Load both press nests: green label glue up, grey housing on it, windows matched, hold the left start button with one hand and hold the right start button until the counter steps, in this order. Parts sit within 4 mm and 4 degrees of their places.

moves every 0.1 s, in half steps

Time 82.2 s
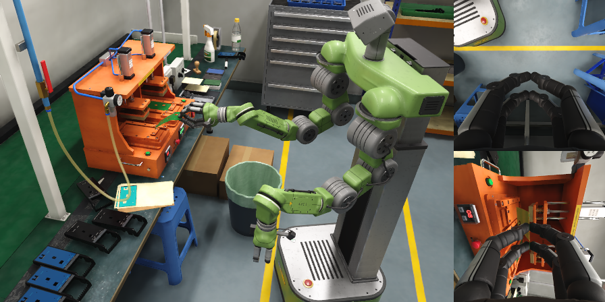C535 R463690581404517523483402504000t518495646i518506645m482506645r482495646e587713595 L536751459500600500477500403000t518508646i518495646m482494646r482507646e600714495

hold
hold
hold
hold
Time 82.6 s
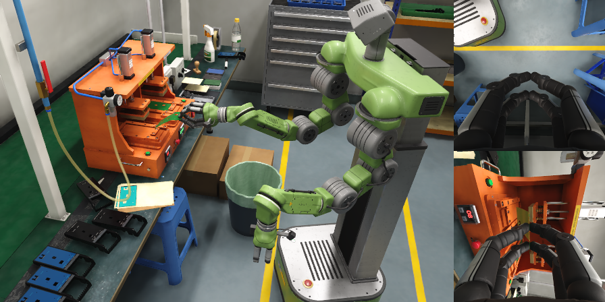C535 R463690581404517523483401504000t518495646i518506645m482506645r482495646e587713594 L536750459499600500477500403000t518508646i518495646m482494646r482507646e600714495

R492506503 Lt500498499
R482514508
R471524511
R461530513500498497500
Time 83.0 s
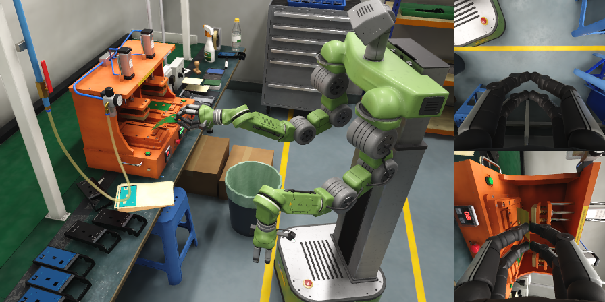C535 R458694582404518523483402504000t518495646i518506645m482506645r482495646e585713594 L536750459499600500477500403000t518508646i518495646m482494646r482507646e600714495

R454536514498498493500
R452534516497498492500
R455526513497500486500
R458520510497500480500
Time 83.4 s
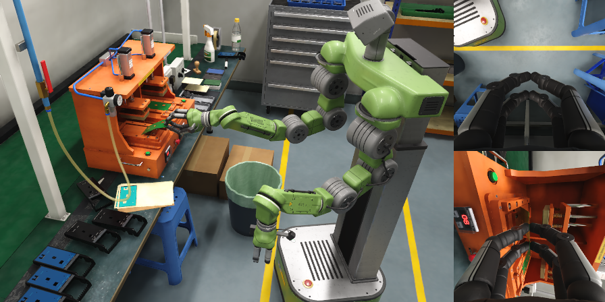C535 R447701585406527522474404506000t518495646i518506645m482506645r482495646e577711594 L536750459499600500477500403000t518508646i518495646m482494646r482507646e600714495

R459514511494500475500
R461508513493500472500
R461502513492498471500
R464500510492498471500
